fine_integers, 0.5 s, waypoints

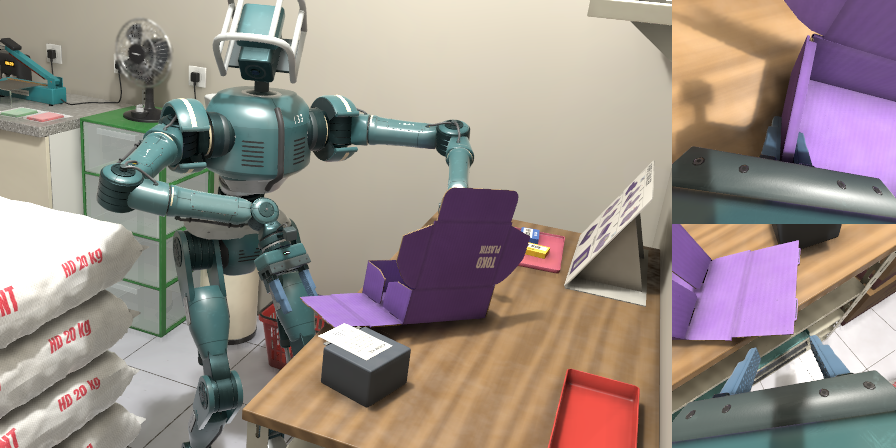R 509 -117 872, 63 17 -76, 26 -97 0, 70. L 592 265 864, 44 -12 -89, 1 -99 14, 9. Base. Camera 1725 -811 1569, -79 50 -34, 51 86 8
50899,-11695,87245,-28380,-3760,-10607,6971,59203,26473,86363,29260,695,6813,919,0,0,0

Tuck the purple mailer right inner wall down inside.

55522,-11382,88459,-28269,-3744,-10821,6971,59324,26437,85552,29547,703,7183,0,10,0,-2
